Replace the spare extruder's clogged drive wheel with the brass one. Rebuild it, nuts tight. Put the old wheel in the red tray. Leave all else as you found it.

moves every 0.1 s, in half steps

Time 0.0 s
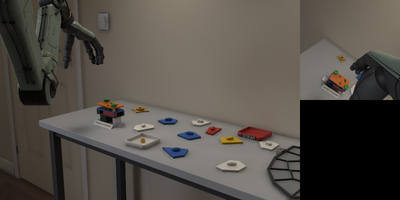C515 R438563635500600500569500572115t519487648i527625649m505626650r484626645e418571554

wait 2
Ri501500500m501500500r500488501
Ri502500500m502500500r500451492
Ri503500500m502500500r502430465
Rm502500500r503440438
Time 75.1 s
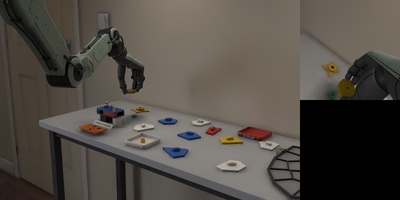C515 R483598672502600502569498573040t520526649i531586650m508584650r487551567e437560567

R517556518
R506544508
R501526501t500510499
hold
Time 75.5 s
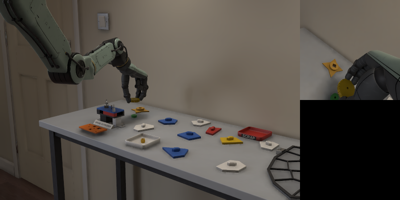C515 R486609676502600502569497572041t520525649i531586650m508584650r487551567e438558569

hold
hold
R500520497
R498542496t500508498i500495499
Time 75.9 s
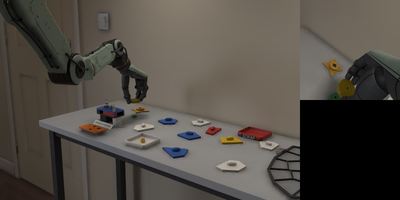C515 R486609676503600502569496572041t519526649i531586650m508585650r487551567e438559568

R498556496t500507499i500496499m501497499
R500558497
R501544499t500508499
R500526500t500509499i499496500m500497499
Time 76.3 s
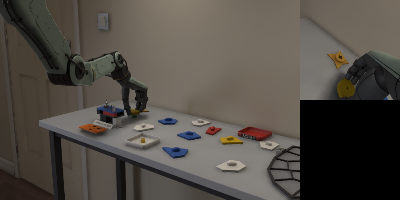C515 R486621675502600502569497572041t519525649i531585650m509585650r487551567e438559568

R500512500t501510498i499495499m499496499
Rt501507499i499496500m500497499
Rm500497499
hold
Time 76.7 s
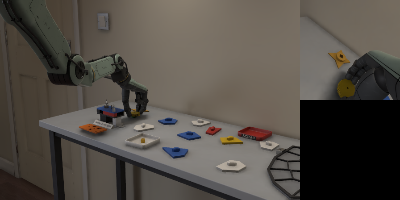C515 R486624675503600502569497572041t519525649i531586650m508585650r487551567e438559568

Rt501505499i500497499m500498499
Rt500502500i500499500m500499500
Rt499500500i500501500m500501500
Rt500499500
Ri500501500m500501500
